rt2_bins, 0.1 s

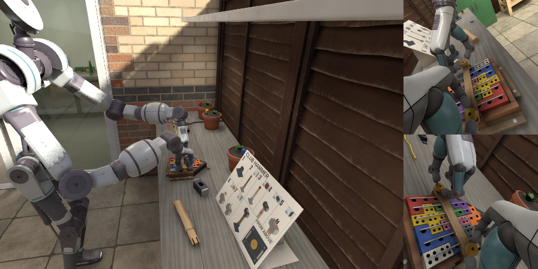R 713 -89 826, 0 -1 -100, 80 59 0, 16, tips 24 32 133, 26 82 136, 9 54 81. L 720 89 826, -1 2 -100, -14 99 2, 14, tips 25 -33 133, 26 -82 135, 9 -55 83. Base. Camera 570 -1225 1571, 19 89 -42, 98 -20 2

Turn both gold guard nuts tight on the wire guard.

0 128 128 128 128 127 162 224 128 128 128 128 128 128 128 128 130 128 129 128 128 127 162 223 127 128 128 128 128 128 128 128 130 128 128 128
